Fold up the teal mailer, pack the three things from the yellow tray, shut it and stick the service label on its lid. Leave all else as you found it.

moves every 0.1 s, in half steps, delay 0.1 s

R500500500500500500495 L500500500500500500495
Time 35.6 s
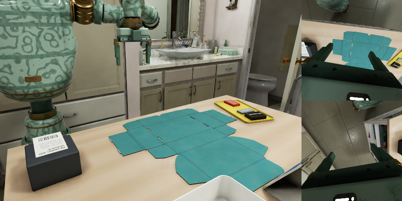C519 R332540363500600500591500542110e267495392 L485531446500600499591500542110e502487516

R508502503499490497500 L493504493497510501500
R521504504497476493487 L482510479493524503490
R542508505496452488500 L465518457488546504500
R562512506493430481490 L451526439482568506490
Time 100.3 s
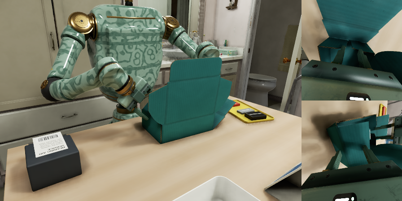C519 R505572422562573530565431532066e411554437 L554575443496599488541491409039e580543515

R506522501487500528492
R500520500484500533500
R498518499483500534490e532480475
R498516496477502533500 L499526506
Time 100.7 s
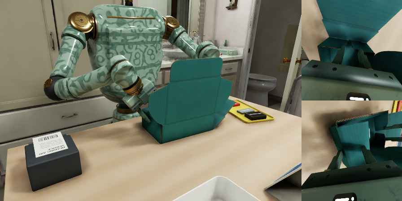C519 R505577423544587521579451538050e416550432 L555575443496599488541491409040e580543515

R500514493470506529493 L499532506
R502518489464508524500
R506522487457508523497
R509526482455508519500
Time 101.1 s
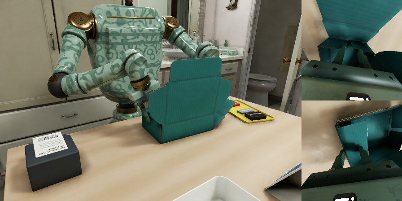C519 R505579422529596500586474543041e422548430 L555575443496599488541490409038e580544515

R509530478454506516497
R510532476458504511500
R511534471460502503496 L497532505
R507530474465500495500
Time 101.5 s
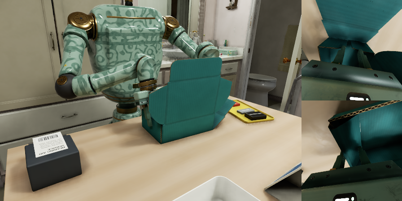C519 R507584418519593468590497544036e427551432 L555575443496599487541490409038e580544515

R503524480473500490492
R497514486486500489500
R498508492499500490472
R495504492505500489500
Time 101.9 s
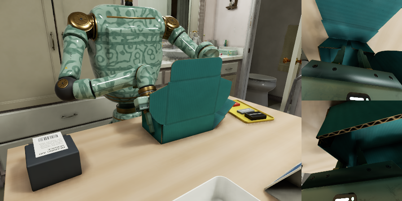C519 R506588414525586454590497544017e422552434 L555575443497599488541490409039e580544515

R498504496506500490500
R501504498503500495500
R499504497501498498500
R499504497501498503500
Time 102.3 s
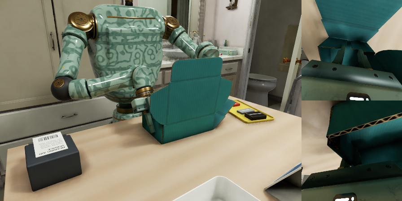C519 R506588413525585454590498544010e421552434 L554575443496599488541490409039e580544515

R499504497500498504500
hold
hold
R499502497500500500500
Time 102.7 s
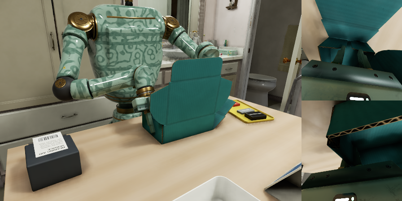C519 R506588413523586454590500545009e422552434 L554575443496599488541490409039e580544515

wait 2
R497506498496500510508 L500518504
R495508497492500516500 L500502504
R495512497493502515500 L500480504
R497518498497502508508 L500462504503498502500
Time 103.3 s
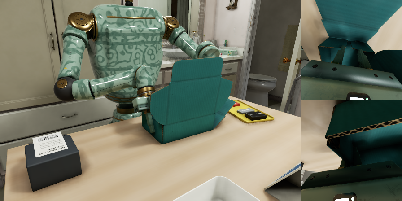C519 R505588413519585451589506545011e424553434 L554575444496599489541492409042e581542514

R497522498499502506508 L503454507503486507500
R497526498500502504508 L507460516504472512497
R497524498500502504500 L516456527508454521500e537466521
R498520499500502504508 L521446534511438528497e543462534
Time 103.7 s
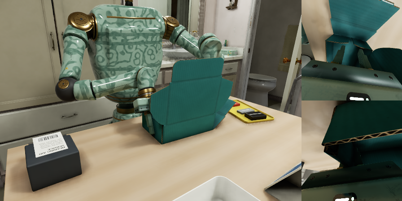C519 R505590413518585451589507545013e424553434 L555566446491599490554497416039e587534516

R498520499 L534454533514430530500e545464545
L545468530514426530497e540472553
L552482526513426532500e532484558
L556490523513428532497
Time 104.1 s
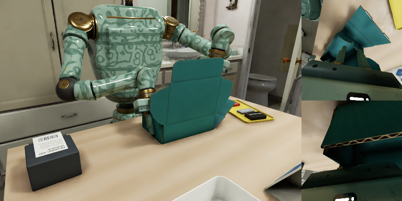C519 R505590413517586452589507545013e424553434 L563557453474596490587518454033e596528527

L557494522516430531500
L554494520515432528497
L543496515511446524500
L530498512508462517497
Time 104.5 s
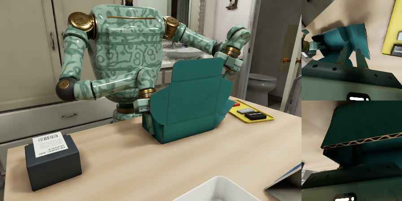C519 R505590413517586452589507545013e424553434 L574555458461590482591541503027e600526539

L517498503505480508500
L507500500502494501497
L501502498
L500502500500502500497
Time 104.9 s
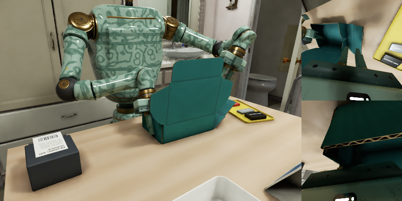C519 R505590413517586451589507545013e424553434 L577555459458588479588545515021e600525541

hold
L501502498500500500497
hold
R499514497499500502490 L511506502502494504495
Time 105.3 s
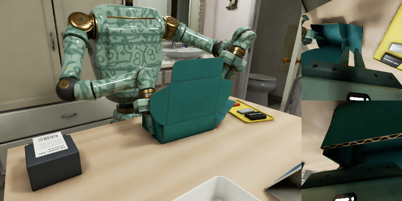C519 R505590413517586451589507545013e424553434 L577555460458588479588545515015e600525541

L532520508506482513500
R498512496496502507494 L550540515509470520500e496516528
R498512496495502508495 L553562517509468520500
R498512496495502508495 L536576511508474514500
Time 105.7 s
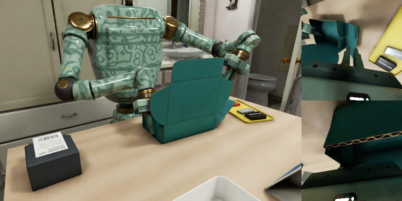C519 R505590413520586453589504545010e423553434 L584561462453585476580553530010e599528546

L502582497505486508500
L475570484501496503503
L462544478500500500500
L462512481499500502496
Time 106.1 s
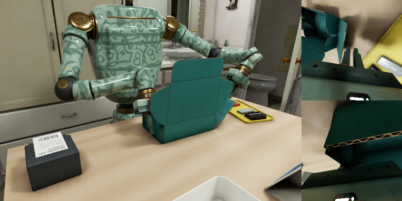C519 R505590413520586453589504545010e423553434 L584576461450583474573556538013e596535545

L467484484497500505500
L472466485494500510504
L468460483494500513500
L463460479494500513515
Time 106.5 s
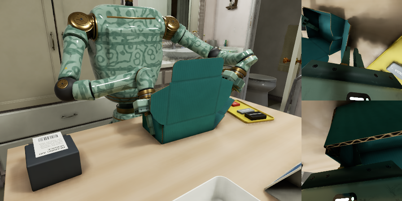C519 R505590413520586453589504545010e423553434 L577572457446579472571561536013e596535544

L457462478493500515500
L452468475494500513516
L444476472495500511500e488518478
L443486471495500508512
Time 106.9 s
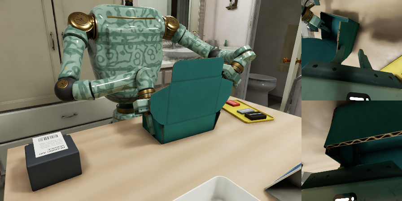C519 R505590413520586453589504545010e423553434 L567565452439573469565568533044e595536540

L454498476
L463506479499500502506
L467516482
L467524484501500498504
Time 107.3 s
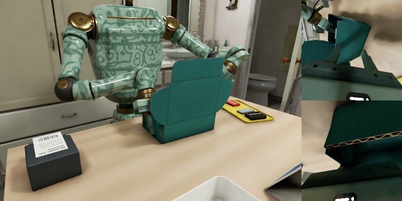C519 R505590413520586453589504545010e423553434 L558564447437571467563571532062e592540536

L469526485502500497500
L472528487503500495500
L477530488504500493500
L484530492506500487500
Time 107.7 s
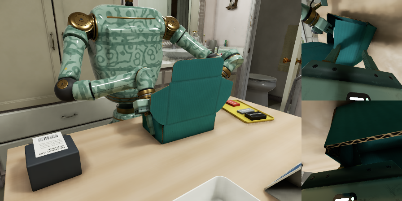C519 R505590413520586453589504545010e423553434 L551570444439572468564569533066e589542533

L493526496511500479500
L498520499515500472492
L504518500516502467500
L506516501513500464487
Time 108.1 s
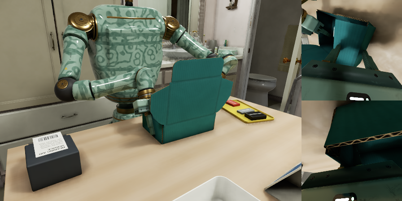C519 R505590413520586453589504545010e423553434 L550575443454585476576552539059e589540527

L507514500510496461500
L508516495503494457494
L507518493495492455500e488502481
L509524489489492453496
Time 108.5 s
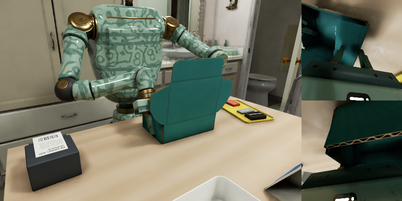C519 R505590413520586453589504545010e423553434 L551577443478595478585529543043e589537522

L510528485486494454500
L513532480483496456500
L517532477481498462500
L518530478479498470494
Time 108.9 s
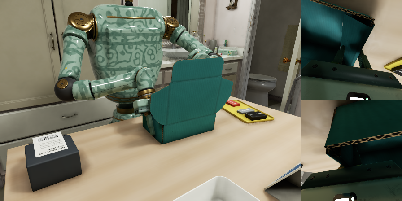C519 R506590413520586453589504545010e423553434 L553582440510594468589506545040e585541519

L518526483476498478500
L514518492477500488493
L513508499485500498500
L509504501493500507473
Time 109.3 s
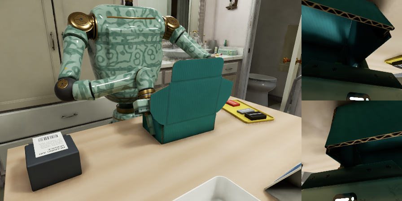C519 R506590413520586453589504545010e423553434 L556587437522586453589502546027e584544523

L508502503495500511500
L505504503497500508500
L502504501502500501500
L503504502501500498500
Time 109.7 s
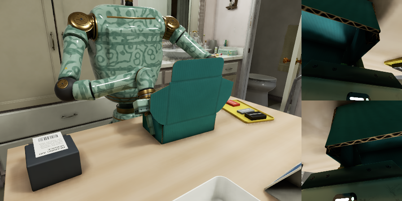C519 R505590413520586453589504545010e423553434 L558587438520585452589505546010e585544525

L503504502503500495500
L503504502503500495500
hold
hold
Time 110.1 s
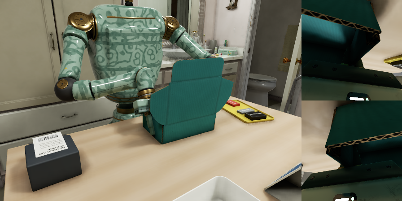C519 R505590413520586453589504545010e423553434 L558587438523585453589501545009e585544524

R497514498495500508508 L504506500506498490508
R497516498 L504508500511498483500
R498516499496500507508 L504514500508498486508
L504520500507498493508
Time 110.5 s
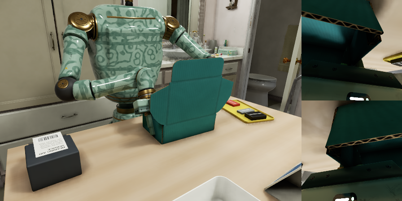C519 R505590413519586453589506546011e424553434 L558587438529585456589494545012e583544522

R498516499497500505508 L504526500505498496508
L503530499504498498508
L503524499502498497508
hold
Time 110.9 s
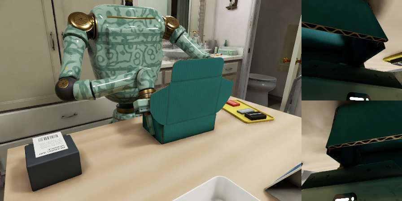C519 R505590413519586452588506546012e424553434 L558589438529586457589493545014e583545522

hold
R498512499 L503524499
R498508499 L503532499
R498506499 L503534499
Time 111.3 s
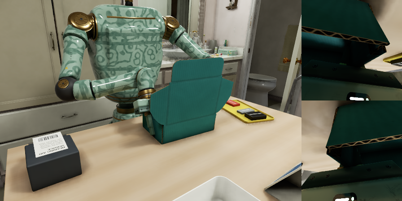C519 R505590413519586452588506546012e424553434 L558589438528586457589493545014e583545522

L503532499
L503532499
L504534498
hold
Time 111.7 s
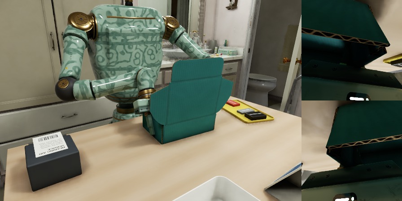C519 R505590413519586452588507546012e424553434 L558590438528586458589493545014e582545522

R498508499498502503508 L504530498
R499518497 L504518498
R499528497 L504504498
R498532499 L504502498
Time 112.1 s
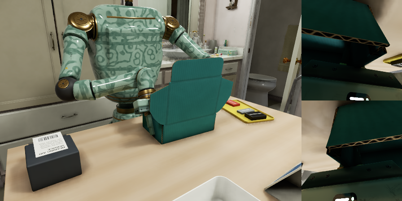C519 R505590413518586452589506546012e424553434 L558590438528587459589493545014e582545522

R498532499495500504508 L502502497
R499532497495500504500
R499532497
R499534497
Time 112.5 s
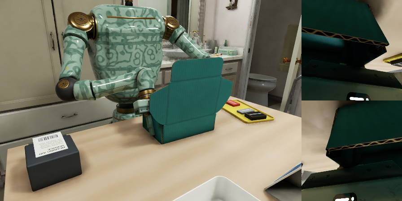C519 R505591414518586453588507546012e424553435 L558589438528586458589493545013e582545522

R499532497
R499518497
R499504497
R499502497
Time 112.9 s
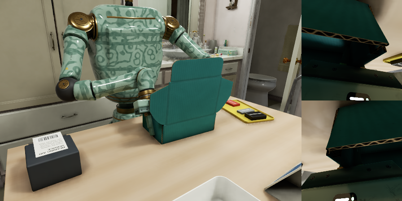C519 R505591414518587453588507546012e424553435 L558589438528586458589493545013e583545522

hold
hold
hold
Le499496497
R499506497e502490501 L503508499
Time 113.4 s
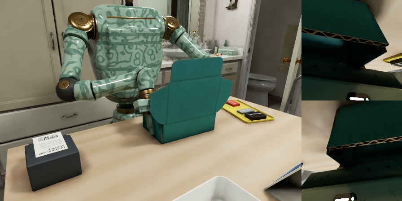C519 R505590414518586453588507546012e424553435 L558589438528586458589493545013e583545522

Re501482503 Le493488500
Re500478507 Le489484503
Re500474512 Le485478505
Re500468514 Le482474506
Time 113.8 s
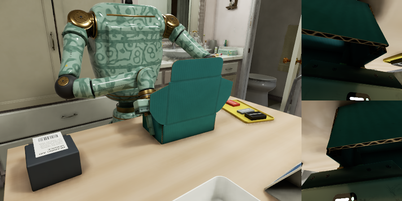C519 R505590413518586452588507547012e423548435 L558589438529586457589493545014e582541523

R498508499e502466515 Le481472504
Re504464517 Le481470504
R500508500e504464517 Le479470503
Re507468516 L502508501e480472502
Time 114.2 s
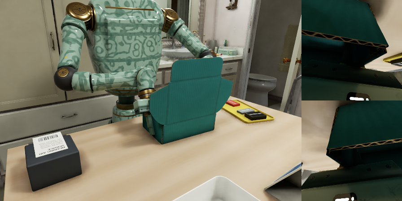C519 R505590413518586452588507546012e423540438 L558589438529586457589493545014e578534524

Re506472513 Le483476501
R498506499e507478511 Le484480499
Re505484510 L502506501e486486500
Le488492500
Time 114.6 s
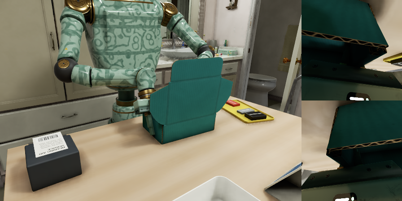C519 R505590413518586452588507547012e424534440 L558589438529585457589493545013e576528524

hold
hold
hold
hold
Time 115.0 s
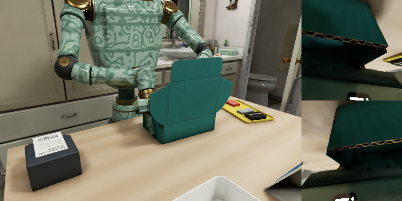C519 R505590413518586452588507547012e424533440 L558589438529586457589493545013e576528524

R500504500499502502518 L502504501502498497516
R500500500 L502500501
R498490503502502504500 L498492503503498499500
R499476506506502506500 L497476505508498503500
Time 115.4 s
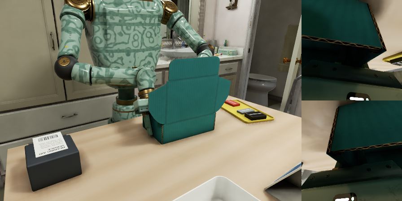C519 R505590413517586453588508546030e424533440 L558589438529586459589491545029e576528524

R495450511515500510500 L494450510516500508500
R491426518525500513500 L489426517525500513500
R488412523531500515500e521470473 L489410521531498515500
R490410524531498515503 L490408524533500516508
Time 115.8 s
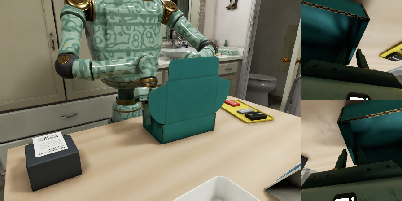C519 R504576417510594466588508547030e426530437 L557575441523594473589491545029e578522521

R488432516521486508500 L504426528527508517500
R486458508509468501508 L526448538520516517516
R480468506503444492500 L553448559520526522500
R472460506500426486509 L573438576522538525509
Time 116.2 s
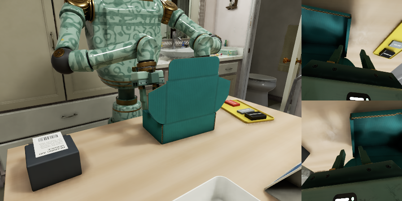C519 R501565419514596477575504566041e422525432 L562562450508599487594497533053e586514524

R470456507499416483500 L591452573520556522500
R468454506499414483508e420482500 L602476564515574514503
R469454504499414483500e429482500 L613502549510588504500
R471454505499414483508e441478501 L619520539504598498503
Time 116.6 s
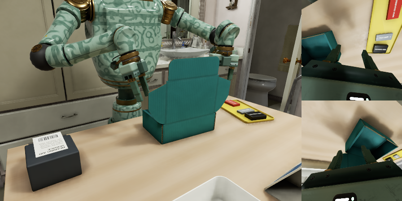C519 R494555420536593493523498597058e404522432 L583556463495600498598505483065e594508536

R471454505499414483500e454476497 L623528537501602494500
R471454498500416481504e469478497 L623530537500604493503
R482462472502432478500 L617536535500598493500
R494472442505450473500 L604542530500586493500
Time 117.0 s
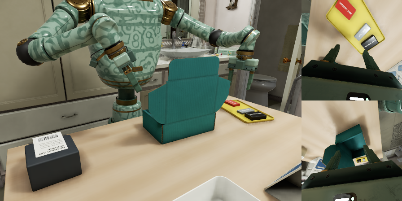C519 R489546418546587518466499594070e397517431 L607563471498600501563502422071e594511542

R508484408509472470500 L573560520499560494500
R518492388513490468500 L539572510498532496500
R517496402511500474500 L516564505499512497500
R512498432507502481500 L503548502
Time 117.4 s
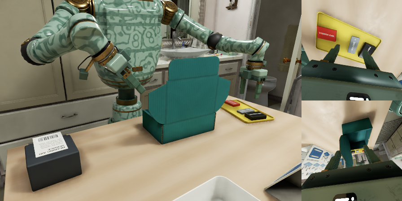C519 R491544398560573531455499589070e406517428 L618576474500600501537501407071e592515541

R505498465 L499526502499500497500
R502500489
hold
R501502503500500500500 L500498500
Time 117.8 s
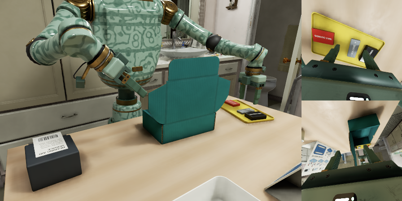C519 R492544394564570532455500589070e408517428 L618579474501600501537500407071e591516541

R499500502
hold
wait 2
L499498502
R498498503 L498496503
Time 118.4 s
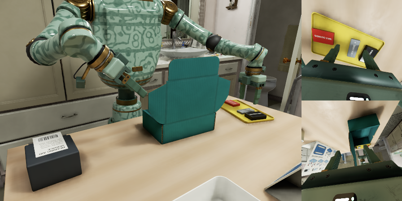C519 R492544394564570532455500589070e408517428 L618579474501600501537500407071e591516541

hold
hold
hold
L489512488499502502475
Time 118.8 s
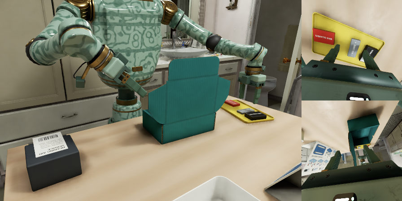C519 R492544394564570532455500589070e408517428 L618579474501600501537500407071e591516542

L478524479498504503500
L479534485
L487534494
L494532499
